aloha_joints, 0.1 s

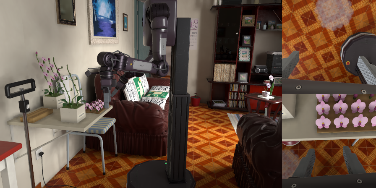R joints -17 32 -51 107 47 -49 29, 352 -169 150, 57 -14 -81, -23 -97 0, 52. L joints -5 -3 37 110 3 -104 -40, 342 439 253, 0 0 -100, 0 -100 0, 110. Torso joints 912. Base. Camera 246 1493 542, -6 -97 -23, -100 6 0
[-0.083, -0.047, 0.648, 1.916, 0.052, -1.822, -0.699, 1.00, -0.288, 0.557, -0.894, 1.865, 0.816, -0.852, 0.514, 0.47, 0.912, 0.000, 0.000, 0.000]

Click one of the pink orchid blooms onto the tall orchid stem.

[-0.084, -0.048, 0.649, 1.917, 0.051, -1.822, -0.700, 1.00, -0.202, 0.465, -0.786, 1.748, 0.620, -0.938, 0.592, 0.47, 0.912, 0.000, 0.000, 0.000]
